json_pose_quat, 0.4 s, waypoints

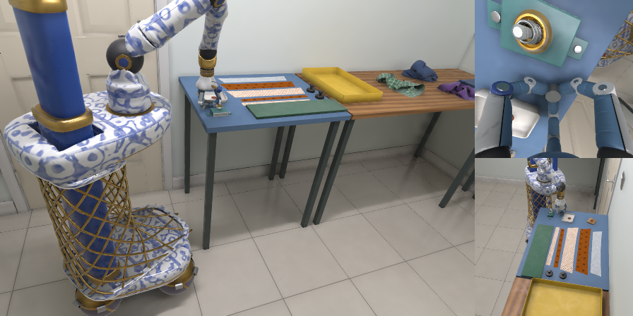R 440 -9 804, 0 -1 -100, -74 68 -1, 19, tips 0 -18 132, 14 9 132, -15 8 132. Base. Camera -520 -862 1404, 69 47 -56, 61 -79 10
{"arm": {"position": [0.440, -0.009, 0.804], "rotation": [0.000, 0.403, -0.915, 0.004], "gripper": 0.019, "thumb": [0.000, -0.018, 0.132], "index": [0.014, 0.009, 0.132], "middle": [-0.015, 0.008, 0.132]}, "base": [0.000, 0.000, 0.000]}

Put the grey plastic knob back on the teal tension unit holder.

{"arm": {"position": [0.439, -0.021, 0.877], "rotation": [-0.001, 0.457, -0.889, 0.003], "gripper": 0.004, "thumb": [0.000, -0.010, 0.127], "index": [0.003, 0.002, 0.124], "middle": [-0.003, 0.003, 0.124]}}
